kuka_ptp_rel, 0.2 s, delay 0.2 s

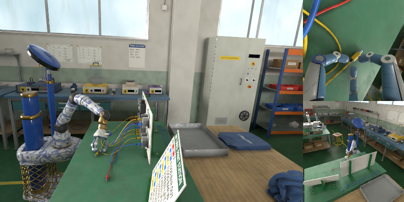R joints 31 29 -9 80 -32 59 137, 439 -449 15, -12 -56 -82, -93 -23 30, 26, tips 0 -21 133, 18 10 132, -18 11 133. Torso joints 298. Base. Camera 638 -1567 647, 12 96 -24, 99 -11 4

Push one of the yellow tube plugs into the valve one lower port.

PTP_REL {A1 -0.01, A2 0.04, A3 -0.03, A4 0.01, A5 0.00, A6 -0.05, A7 0.02}
GRIP(24.0)
